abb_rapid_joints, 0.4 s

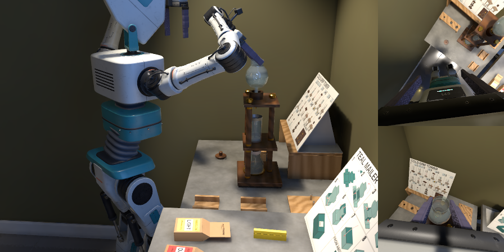R joints 138 61 -96 120 82 -105 -102, 459 -345 1255, 63 -33 -70, -47 -88 0, 53. L joints 156 5 -103 66 -26 110 -115, 303 3 1350, 0 0 -100, 0 -100 0, 128. Torso joints 381. Base. Camera -721 -1444 1555, 56 75 -34, 79 -61 -3
T_ROB_R: MoveAbsJ [138.4,61.3,-96.1,119.8,82.3,-104.8,-102.1], vmax, fine, tool0;
T_ROB_R: g_MoveTo 53.5;
T_ROB_L: MoveAbsJ [156.1,5.2,-103.5,66.5,-26.3,110.5,-114.5], vmax, fine, tool0;
T_ROB_L: g_MoveTo 128.0;
Set_torso [380.7];
Set_base [0.0,0.0,0.0];

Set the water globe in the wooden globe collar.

T_ROB_R: MoveAbsJ [137.5,62.0,-96.4,121.3,81.6,-104.2,-101.2], vmax, fine, tool0;
T_ROB_R: g_MoveTo 45.3;
Set_base [-0.2,-0.1,0.0];
